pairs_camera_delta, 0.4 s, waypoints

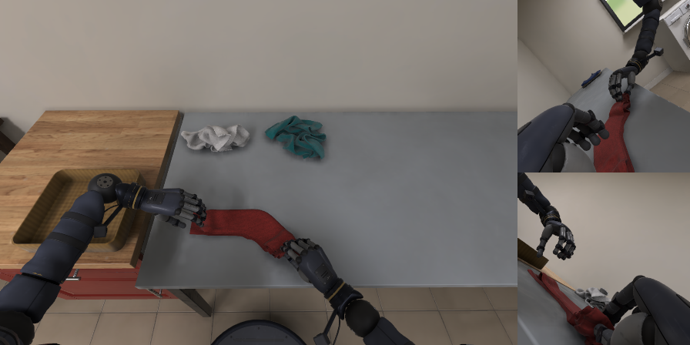R 75 220 651, -53 -11 84, -39 -85 -35, 0, tips 16 46 121, 16 62 126, 4 58 126, -13 52 122, -28 55 109. L -185 138 653, 47 58 67, -88 23 42, 49, tips 15 -15 124, 21 -79 125, 4 -79 125, -12 -79 122, -28 -82 109. Base. Head 0 52. Camera 1477, 0 -62 -79

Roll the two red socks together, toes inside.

R: position x=+10 y=+12 z=-4 rotation rx=-2.3 ry=+1.4 rz=-1.1 thumb thumb_x=+4 thumb_y=+24 thumb_z=-14 index index_x=+4 index_y=-23 index_z=-9 middle middle_x=+1 middle_y=-11 middle_z=-5 ring ring_x=+0 ring_y=+0 ring_z=+0 little little_x=+0 little_y=+0 little_z=+0 | L: rotation rx=+0.0 ry=-0.1 rz=+0.0 grip=+1 thumb thumb_x=+0 thumb_y=+0 thumb_z=+0 index index_x=+0 index_y=+0 index_z=+0 middle middle_x=+0 middle_y=+0 middle_z=+0 ring ring_x=+0 ring_y=+0 ring_z=+0 little little_x=+0 little_y=+0 little_z=+0 | base forward=+0 left=+0 turn_left=+0.0
